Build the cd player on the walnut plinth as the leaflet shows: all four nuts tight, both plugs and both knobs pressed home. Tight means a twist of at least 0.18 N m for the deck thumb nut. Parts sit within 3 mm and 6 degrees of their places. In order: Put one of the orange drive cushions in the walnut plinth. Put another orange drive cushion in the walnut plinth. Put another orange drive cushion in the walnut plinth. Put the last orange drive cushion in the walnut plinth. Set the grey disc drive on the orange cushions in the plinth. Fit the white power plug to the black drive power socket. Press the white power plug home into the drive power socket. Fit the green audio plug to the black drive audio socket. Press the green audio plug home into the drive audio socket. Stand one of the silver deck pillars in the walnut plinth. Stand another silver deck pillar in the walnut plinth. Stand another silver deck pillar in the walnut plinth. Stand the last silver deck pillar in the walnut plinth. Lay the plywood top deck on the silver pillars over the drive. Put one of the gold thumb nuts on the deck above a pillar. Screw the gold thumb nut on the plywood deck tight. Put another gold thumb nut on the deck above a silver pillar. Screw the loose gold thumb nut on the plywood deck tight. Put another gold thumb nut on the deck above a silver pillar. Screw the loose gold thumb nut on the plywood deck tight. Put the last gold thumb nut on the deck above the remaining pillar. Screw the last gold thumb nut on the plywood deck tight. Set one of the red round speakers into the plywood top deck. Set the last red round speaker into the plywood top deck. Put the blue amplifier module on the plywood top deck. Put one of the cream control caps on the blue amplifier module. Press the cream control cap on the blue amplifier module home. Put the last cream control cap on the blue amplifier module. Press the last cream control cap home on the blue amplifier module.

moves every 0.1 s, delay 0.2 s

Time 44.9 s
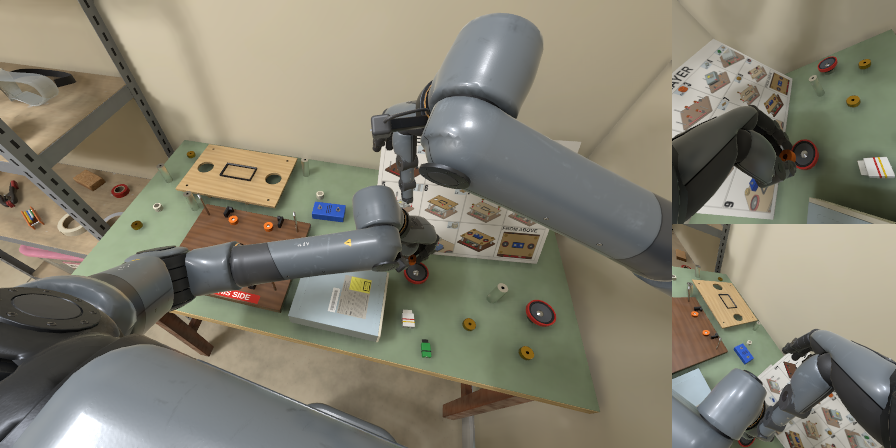C553 R521581340500600500479500598096t517487622i529606623m506607625r482607621e601569276 L538644337501600500409501459014t517470623i525439624m506439624r487459557e433606302

L447494508499499500500
L448496509499497500500
L448498510500496501500
L448500510500496501500
L448502509500495500500
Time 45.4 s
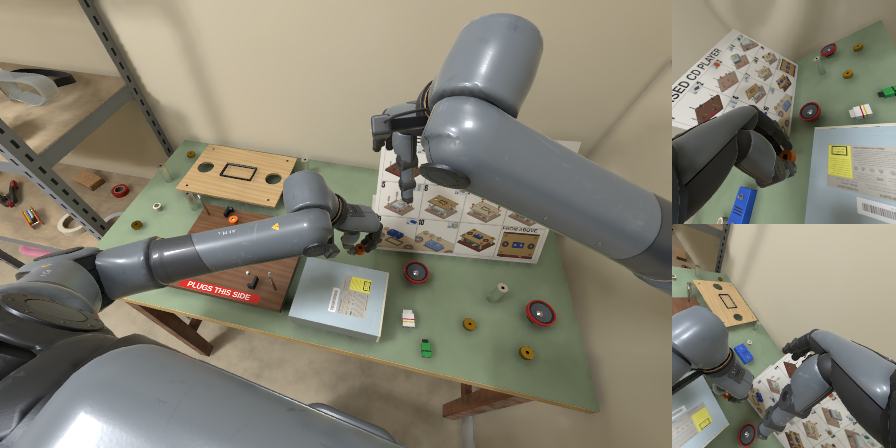C553 R521581340500600500479500598096t517487622i529606623m506607625r482607621e602569276 L510641341501600500410501457014t517470623i525439624m506439624r487458557e408597296

L447504509500494500500
L447506508500493501500
L448508504499491501500
L448509500499490501500
L448510495500489500500
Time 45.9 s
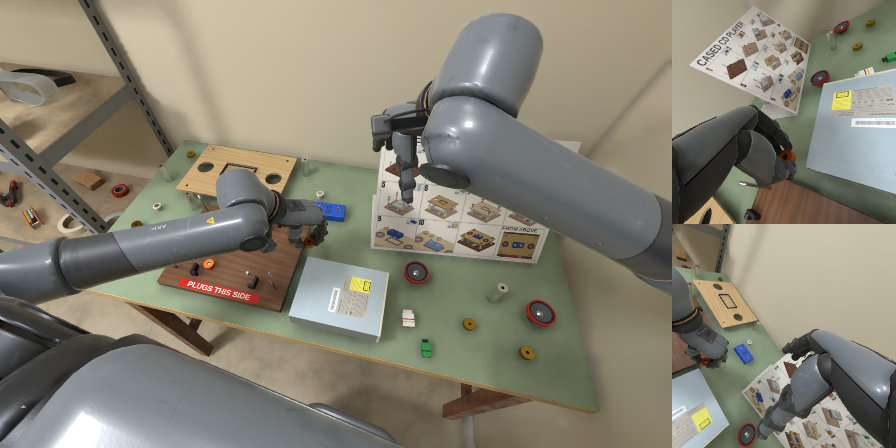C553 R521581340500600500479500598096t517487622i529606623m506607625r482607621e602569276 L481643345500600500415500447014t517470623i525439624m506439624r487458557e389582284

L449511489500489500500
L451511482500488501500
L454511477500487501500
L462510475500489501500
L472509478500491501500
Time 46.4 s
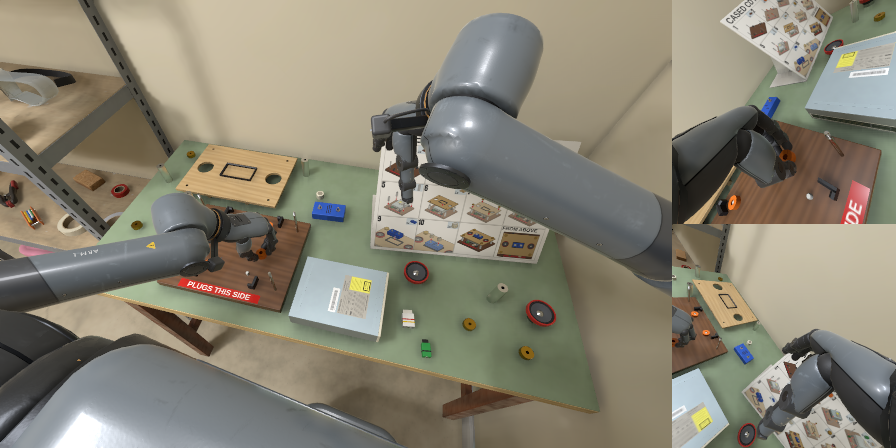C553 R521581340500600500479500598096t517487622i529606623m506607625r482607621e602569276 L454648340501600499428500431014t517470623i525439624m506439624r487458557e379567266

L484506487
L495503495500498501500
hold
hold
hold
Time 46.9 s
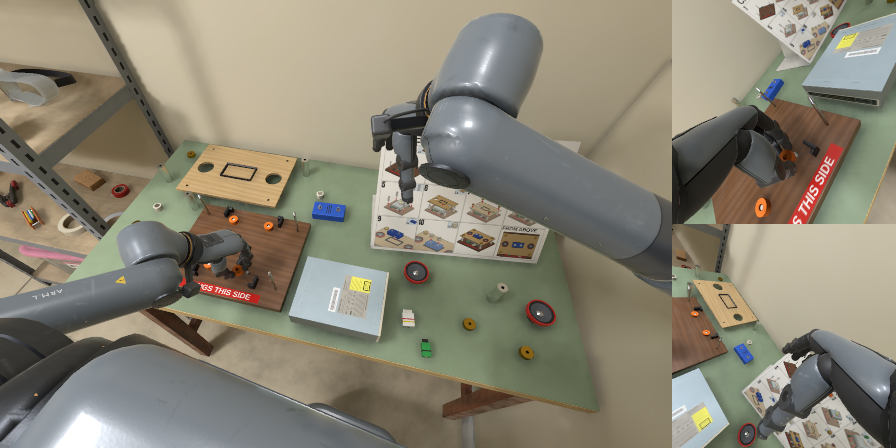C553 R521581340500600500479500598096t517487622i529606623m506607625r482607621e602569276 L444651332500600500436500423014t517470623i525439624m506439624r487458557e377566251

hold
L506507502501500500500
L511514505
L509513505501500500500
L504509504
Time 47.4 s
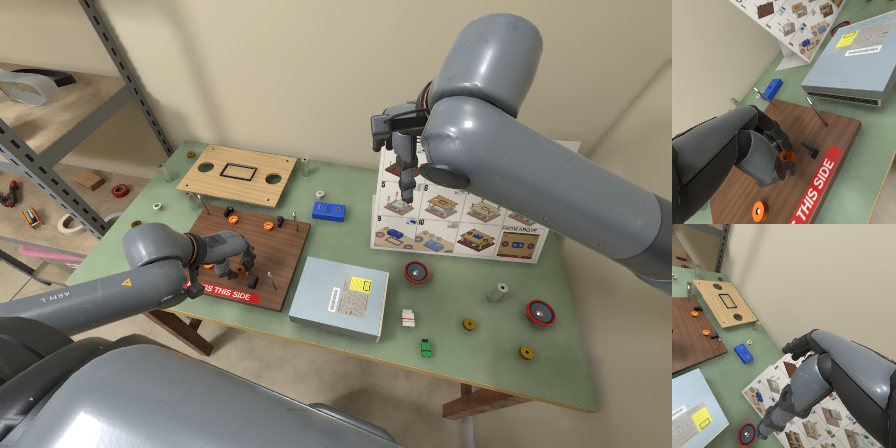C553 R521581340500600500479500598096t517487622i529606623m506607625r482607621e602569276 L446653333500600501436500423014t517470623i525439624m506439624r487458557e378568251

L501506502
L500504501
L500503501
L500504500
hold
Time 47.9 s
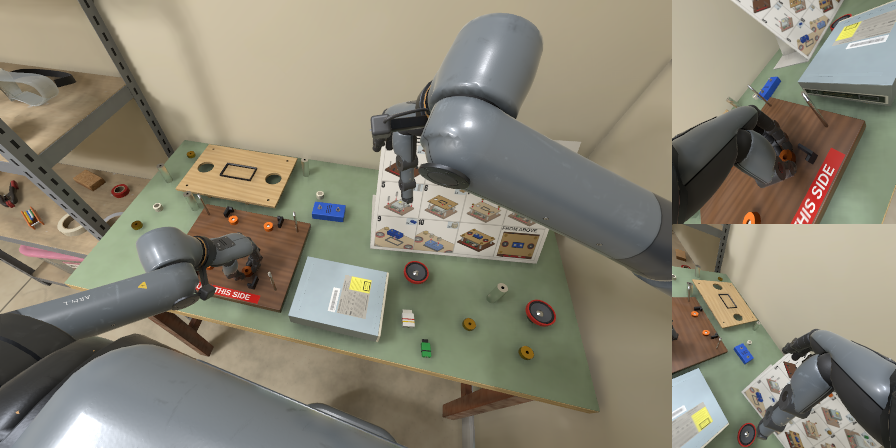C553 R521581340500600500479500598096t517487622i529606623m506607625r482607621e602569276 L447657335500600501436501423014t517470623i525439624m506439624r487458557e379574252

hold
L499503501
L499502502
hold
L498502501
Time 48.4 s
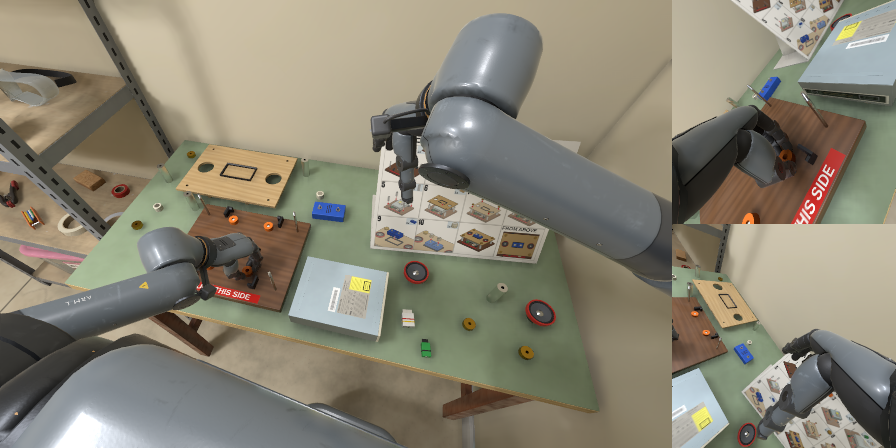C553 R521581340500600500479500598096t517487622i529606623m506607625r482607621e602569276 L448657335500600502436501423014t517470623i525440624m506439624r487458557e379575252

L498501499
L499500497
hold
L501500498
L502501498
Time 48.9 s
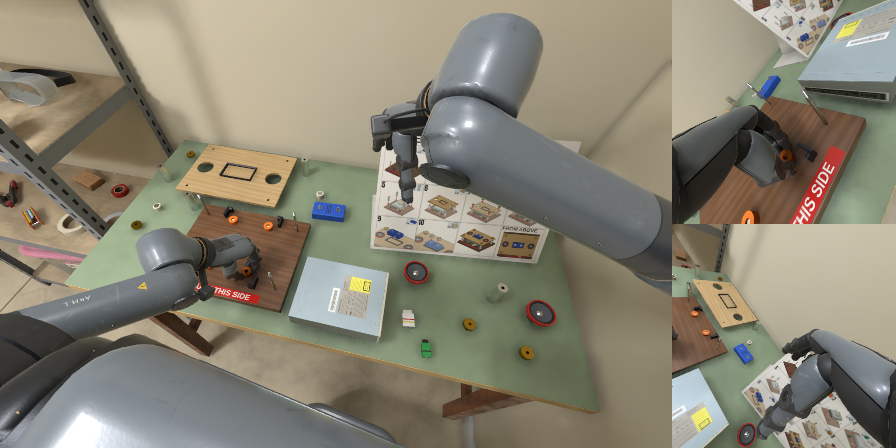C553 R521581340500600500479500598096t517487622i529606623m506607625r482607621e601569276 L447658334500600501436501423014t517470623i525439624m506439624r487458557e379574252

L503501498
L503500500
L502500501
L501500501
L500500501
